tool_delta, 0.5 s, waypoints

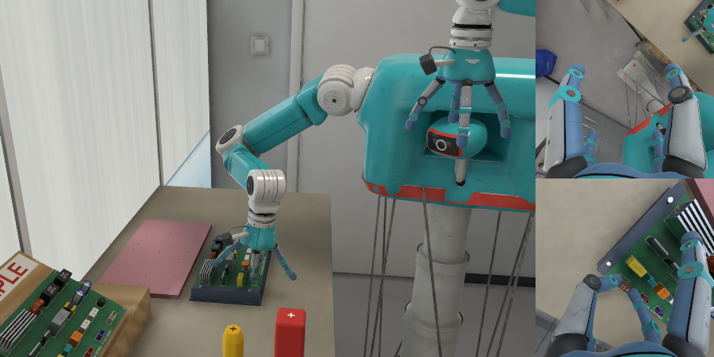R -21 604 995, -11 99 1, 11 0 99, 16, tips 0 -15 123, 89 0 114, 0 15 124, -88 0 115. L 308 209 794, 0 100 0, -97 0 24, 126, tips 0 73 123, 73 0 123, 0 -73 123, -73 0 123. Base. Camera 1512, 1 35 94, 100 -2 0

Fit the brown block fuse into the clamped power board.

R499500503500500500485t500504498i500500500m500494497r497500498 L500500500500500500500 B500500500
